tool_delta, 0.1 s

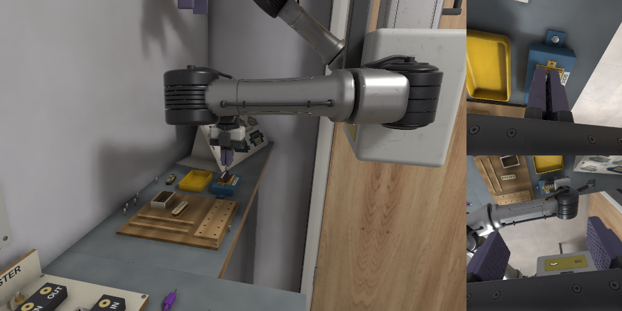R -101 -106 862, 0 100 0, 22 0 98, 94. L -10 309 898, 0 100 0, 97 0 -23, 3. Base. Camera 381, 1 31 95, 100 -3 0

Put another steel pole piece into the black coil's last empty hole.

L500500502501500500497
